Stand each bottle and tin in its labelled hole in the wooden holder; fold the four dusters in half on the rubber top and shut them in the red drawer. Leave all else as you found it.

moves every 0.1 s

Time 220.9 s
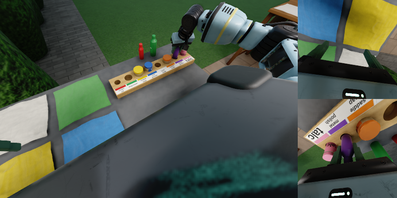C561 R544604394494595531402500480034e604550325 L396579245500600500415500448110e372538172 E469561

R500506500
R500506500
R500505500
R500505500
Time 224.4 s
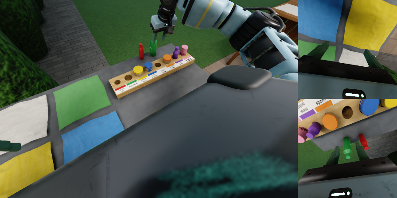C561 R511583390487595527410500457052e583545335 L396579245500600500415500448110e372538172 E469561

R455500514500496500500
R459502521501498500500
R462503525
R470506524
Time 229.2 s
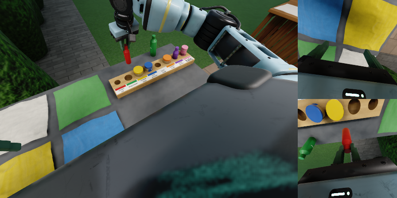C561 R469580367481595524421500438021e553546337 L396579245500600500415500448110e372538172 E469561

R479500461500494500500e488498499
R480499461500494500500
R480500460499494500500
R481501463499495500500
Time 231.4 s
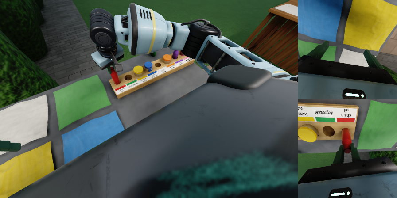C561 R455591340478595521431500428021e543551335 L396579245500600500415500448110e372538172 E469561

R500505500
R500506500
R500505500
R500505500
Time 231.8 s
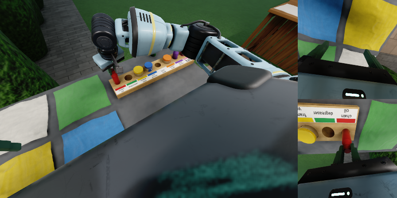C561 R455593340478595522431500428021e543552335 L396580245500600500415500448110e372538172 E469561

R500505500
R500506500
R500506500
R500505500
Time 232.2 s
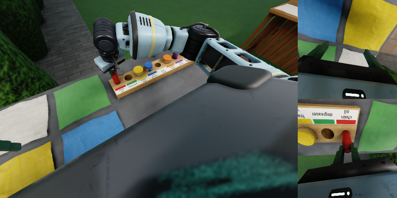C561 R455596340478595522431500428021e543554335 L396580245500600500415500448110e372538172 E469561

R500505500
R500506500
R500500500
hold
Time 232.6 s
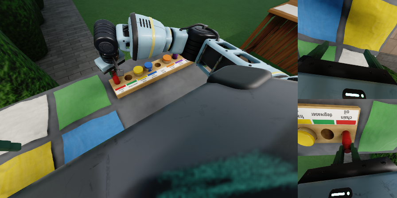C561 R455597340478595522431500428021e543554335 L396580245500600500415500448110e372538173 E469561

hold
hold
hold
hold
R500500500500500500519
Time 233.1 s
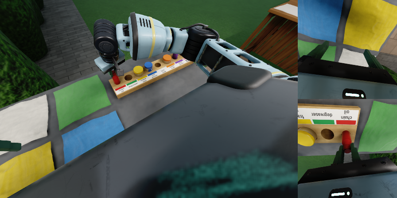C561 R455597340478595522431500428021e543554335 L396580245500600500415500448110e372538172 E469561

hold
hold
hold
R500499500
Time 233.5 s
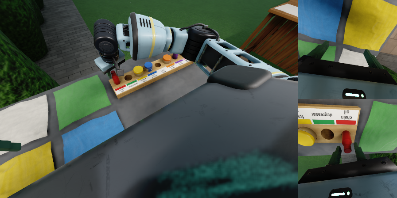C561 R455597340478595522431500428040e543554335 L396580245500600500415500448110e372538172 E469561

R500491500
R501482501
R504474505500501500500
R508470512500502500505
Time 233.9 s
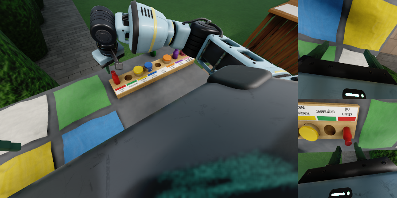C561 R456588341478595522430500429040e544551335 L396580245500600500415500448110e372538172 E469561

R517478525500504500500
R526490536499506500504
R530495542500507500500e525494504
R529497541500507500504e524494503
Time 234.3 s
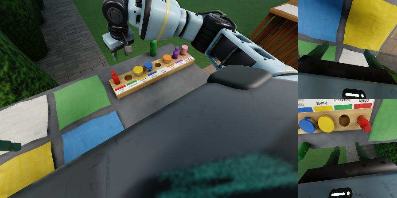C561 R466583355479595523425500434049e552547337 L396580245500600500415500448110e372538172 E469561

R529497541500507500500
R529497541500507500504
R530496542500507500500
R530497542500507500504
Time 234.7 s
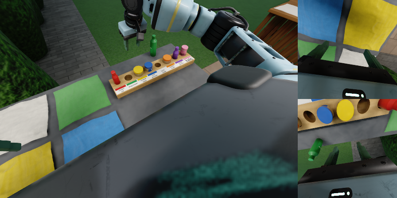C561 R480581375482595525417499444061e561546337 L396579245500600500415500448110e372538172 E469561

R530497542501508500500
R529496542501508500504e509493500
R529496541500507499500e505492500
R529496542500507500504e502493500
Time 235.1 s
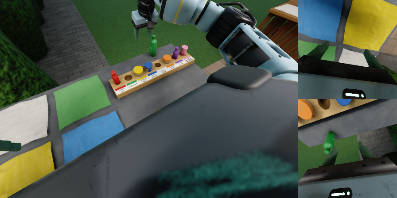C561 R493580394486595526412500453069e564544338 L396580245500600500415500448110e372538172 E469561

R529498541501507500500
R529496541501507500503
R525499535501506500500
R519503528501505500500
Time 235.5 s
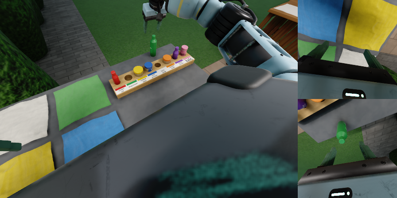C561 R505579410488595528408499462072e562542338 L396580245500600500415500448110e372538172 E469561

R511510516500503499500
R504513506
R500509501
R500503500
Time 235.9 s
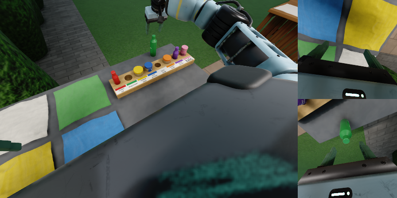C561 R507583413489595528407500463072e560543338 L396580245500600500415500448110e372538172 E469561

hold
hold
R500504499
R500510498
R501516498
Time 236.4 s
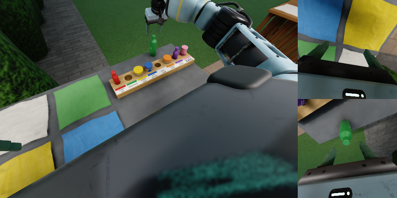C561 R507585413489595528407500463072e561544338 L396580245500600500415500448110e372538173 E469561

R501521498501500501497
R501524498
R501526498
R500524498e502508500
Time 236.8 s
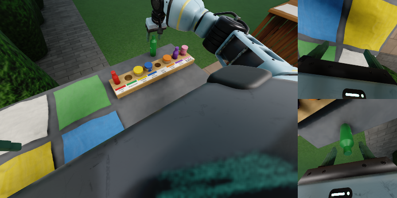C561 R507594412488595529407500464069e564550337 L396580245500600500415500448110e372538172 E469561

R500519499
R500513500
R500511500
hold
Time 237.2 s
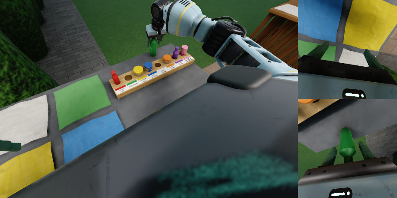C561 R508602412488595529407500464069e564552337 L396579245500600500415500448110e372538172 E469561

R500501500
R500500500500500500494
hold
R500500500500500500494
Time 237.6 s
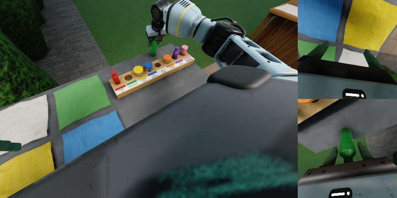C561 R508603412488595529407500464063e564552337 L396579245500600500415500448110e372538172 E469561

hold
R500500500500500500494
hold
R500500500500500500494
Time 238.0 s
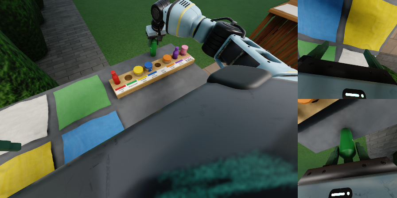C561 R508603412488595529407500464051e564552337 L396580245500600500415500448110e372538172 E469561

hold
R500500500500500500494
hold
hold
hold
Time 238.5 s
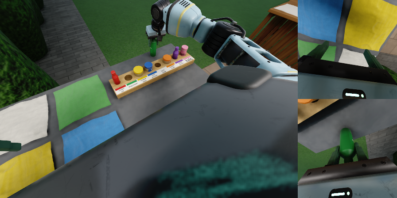C561 R508603412488595529407500464043e564552337 L396580245500600500415500448110e372538172 E469561

R500492500500500500494
R500483500
R500471500
R500464499
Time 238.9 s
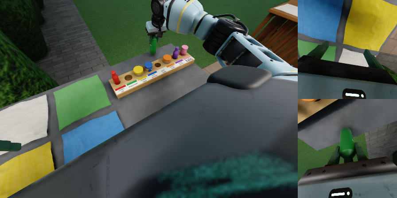C561 R508596411488595529407500464043e564549337 L396579245500600500415500448110e372538172 E469561

R497459495500500499500
R493460489500498499500
R486469478500495500500e505487501
R481481468499494500500e508493500
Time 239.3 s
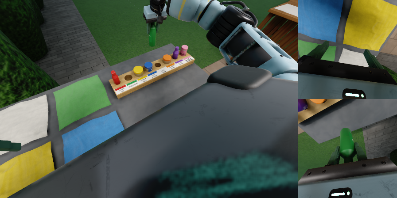C561 R504580406488595529408500460043e565543338 L396580245500600500415500448110e372538172 E469561

R477491462499493500500e506500500
R475497460500492500500e505502500
R475500459500492500500e502503500
R475500460499492500500e498502500
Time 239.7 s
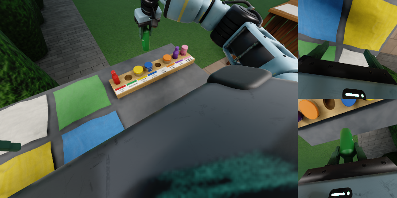C561 R494578389485595527413501450043e568543337 L396579245500600500415500448110e372538172 E469561

R475499460499492500500
R475500460499492500500
R476500461500492500500
R476499460500492500500
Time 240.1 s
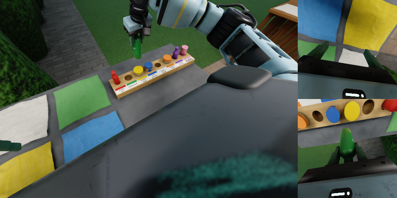C561 R484578374482595525419500441043e565545337 L396580245500600500415500448110e372538172 E469561

R475499460500492500500
R475500461499492501500e487500500
R477507463499492500500e486501500
R480513467500493500500
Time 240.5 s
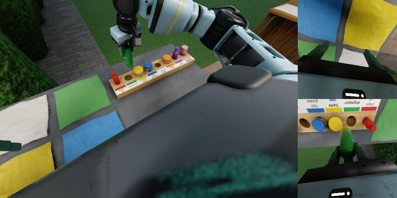C561 R474578357479595523427500432043e559545338 L396580245500600500415500448110e372538173 E469561

R488522479500496500500
R495526492
R500524498
R500517500
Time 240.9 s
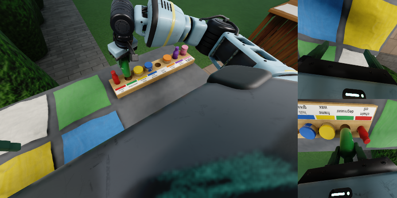C561 R469589349478595521430500428043e557551337 L396579245500600500415500448110e372538172 E469561

R501508500
hold
R500499500
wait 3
R500500500
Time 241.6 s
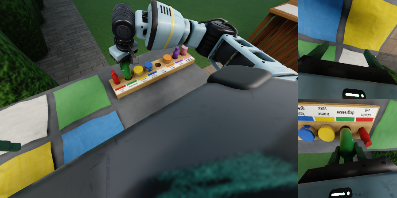C561 R469591349478595522430500428043e557552337 L396579245500600500415500448110e372538172 E469561

R500502500
R500503500
R500503500
R501503500
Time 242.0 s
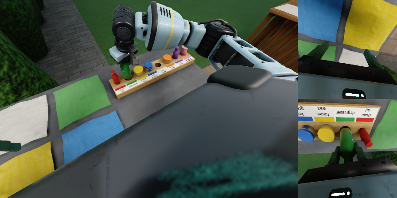C561 R469592349478595522430500428043e557552337 L396579245500600500415500448110e372538172 E469561

R501504500
R500505500
R500505500
R500505499
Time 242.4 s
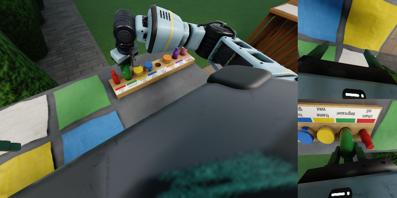C561 R469594349478595522430500428043e558554336 L396579245500600500415500448110e372538172 E469561

R500505499
R500505500
R500505500
R500505500
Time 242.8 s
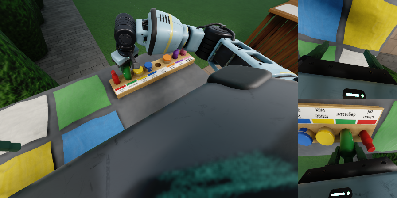C561 R469597349478595522430500428043e558555336 L396579245500600500415500448110e372538172 E469561

R500505500
R500505500
R500505500
R500505500
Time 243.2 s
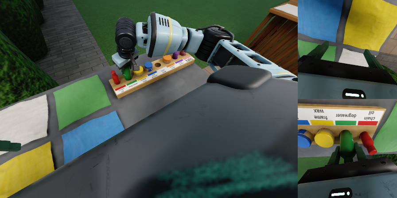C561 R469599349478595522430500428043e558556336 L396579245500600500415500448110e372538172 E469561

R500505500
R500505499
R500500500
hold
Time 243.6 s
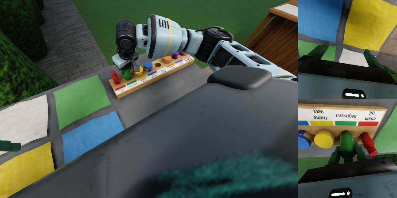C561 R469600349478595522430501428043e558557336 L396579245500600500415500448110e372538173 E469561

hold
hold
hold
hold
R500500500500500500511
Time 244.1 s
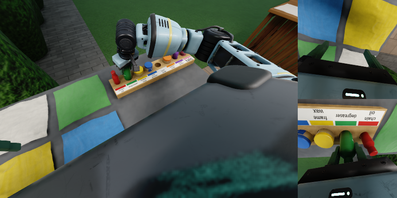C561 R469600349478595522430500428043e558556336 L396579245500600500415500448110e372538172 E469561

hold
hold
hold
hold
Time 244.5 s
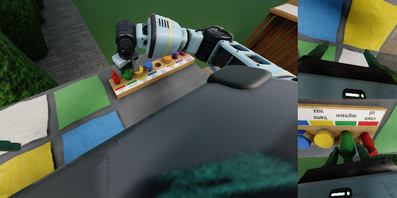C561 R469600349478595522430500428054e558556336 L396579245500600500415500448110e372538172 E469561

R500493500
R500484500
R500473500
R501465500
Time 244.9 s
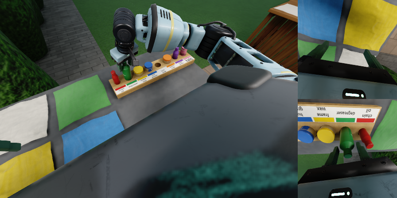C561 R469591349478595522430500428054e557554336 L396579245500600500415500448110e372538172 E469561

R507461499
R515461497499500499500
R529475495498501498500e522485502
R542493492497502498503
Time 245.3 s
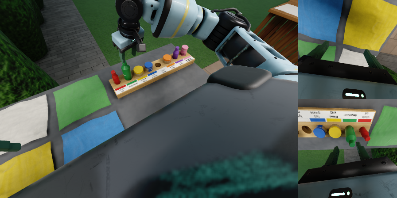C561 R476578348479596521430500429054e562546337 L396579245500600500415500448110e372538172 E469561

R549502490497502498500
R551503490497502497500
R550503490496502497500
R549503490496502497500
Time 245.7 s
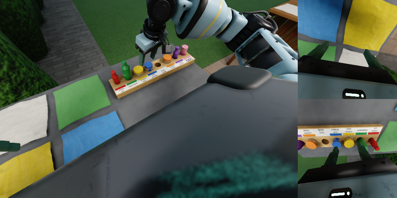C561 R501579343484597516427499431057e582547335 L396579245500600500415500448110e372537172 E469561

R550504490497502497500
R549503491497502497503
R549503490497502497500
R549503490497502498503
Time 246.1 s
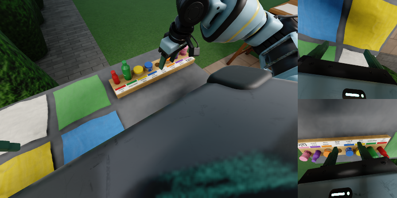C561 R523580339488598513425499433061e602546327 L396579245500600500415500448110e372538172 E469561

R549503490497502498500
R549503490497502497500
R548503490496502497500
R549503491496502497500
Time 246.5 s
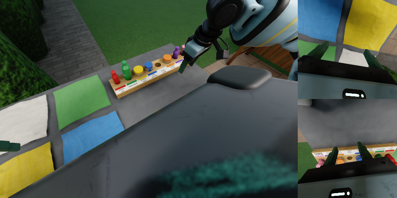C561 R544581334492599508423499436061e621541313 L396579245500600500415500448110e372538172 E469561

R549503491497502497503
R549503490497502497500
R549502490497502498500
R549502490497502498500e523487453
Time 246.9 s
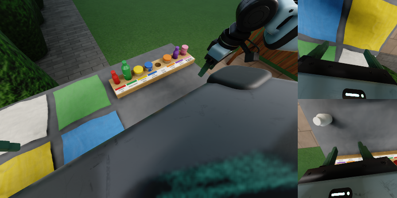C561 R567583330495600504422499438064e635534293 L396579245500600500415500448110e372538172 E469561

R549502490497502497500e520488453
R548503491497502497500e514488457
R543505492498502497503e510490462
R534507494498501498500
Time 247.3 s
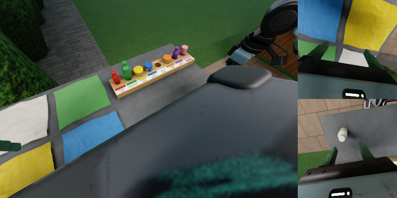C561 R586585326499600501420499440067e642530274 L396579245500600500415500448110e372538173 E469561

R521511496
R508514499
R501510500
hold
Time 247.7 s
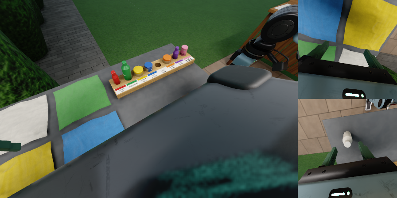C561 R590589326500600499420499440067e643528269 L396579245500600500415500448110e372538172 E469561

R500500500
hold
R500501500
R500504500
R500509499500501500497
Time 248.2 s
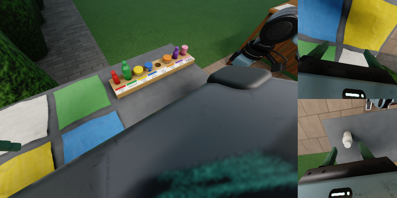C561 R590590326500600500420500440067e642528270 L396579245500600500415500448110e372538172 E469561

R500514499500501500497
R500519499
R500524499
R500526498e500504504
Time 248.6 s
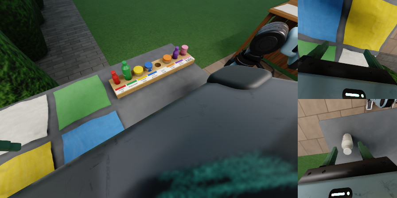C561 R590600325500600499419500441064e642528271 L396579245500600500415500448110e372538172 E469561

R500524499
R500520500501501500500
R500515500
R500511500
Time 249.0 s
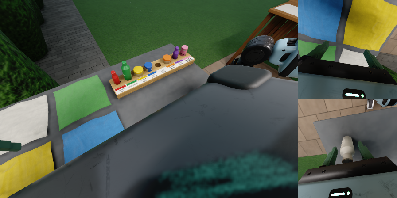C561 R590608325500600500419500442064e642529273 L396580245500600500415500448110e372538172 E469561

R500506500
hold
hold
R500500500500500500494
hold
